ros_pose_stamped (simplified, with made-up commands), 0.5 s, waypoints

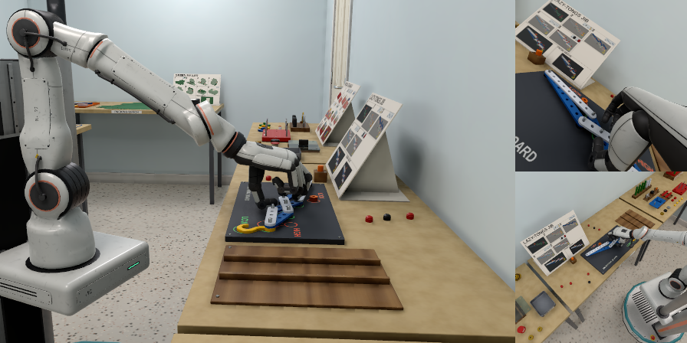R 551 248 21, 22 20 -96, 83 48 29, 20, tips 24 37 155, 24 94 156, 9 62 104, -14 57 93, -31 56 83. Base. Camera 937 -797 372, -40 89 -24, 91 41 1
pose: {position: {x: 0.5510, y: 0.2480, z: 0.0211}, orientation: {x: 0.492, y: 0.858, z: 0.142, w: 0.047}}
gripper: {position: 0.0198}
thumb: {thumb_x: 0.0238, thumb_y: 0.0369, thumb_z: 0.1548}
index: {index_x: 0.0241, index_y: 0.0943, index_z: 0.1562}
middle: {middle_x: 0.0090, middle_y: 0.0619, middle_z: 0.1044}
ring: {ring_x: -0.0140, ring_y: 0.0570, ring_z: 0.0927}
little: {little_x: -0.0306, little_y: 0.0564, little_z: 0.0825}
base: {forward: 0.0000, left: 0.0000, turn_left: 0.000}

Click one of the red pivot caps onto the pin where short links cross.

pose: {position: {x: 0.5484, y: 0.2535, z: 0.0286}, orientation: {x: 0.489, y: 0.860, z: 0.142, w: 0.042}}
gripper: {position: 0.0135}
thumb: {thumb_x: 0.0243, thumb_y: 0.0414, thumb_z: 0.1541}
index: {index_x: 0.0241, index_y: 0.0913, index_z: 0.1557}
middle: {middle_x: 0.0090, middle_y: 0.0621, middle_z: 0.1045}
ring: {ring_x: -0.0141, ring_y: 0.0570, ring_z: 0.0933}
little: {little_x: -0.0304, little_y: 0.0552, little_z: 0.0849}
